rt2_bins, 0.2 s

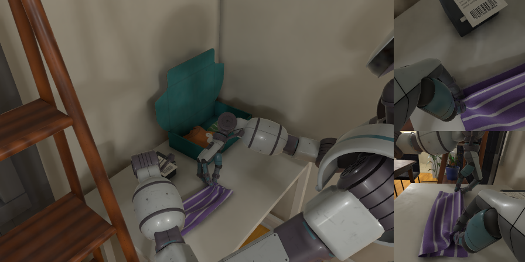R 628 8 35, -41 29 -87, 33 93 15, 0, tips 21 53 151, 30 70 154, 6 66 152. L 645 251 32, -61 -7 -79, -79 -2 61, 0, tips 23 -51 152, 30 -68 155, 7 -61 153. Base. Camera 7 776 999, 55 -60 -58, -74 -67 -1

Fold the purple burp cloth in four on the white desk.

0 129 127 129 128 125 128 245 127 112 133 129 139 131 128 135 130 128 128 129 129 124 128 255 127 145 134 129 116 132 127 118 130 128 128 128
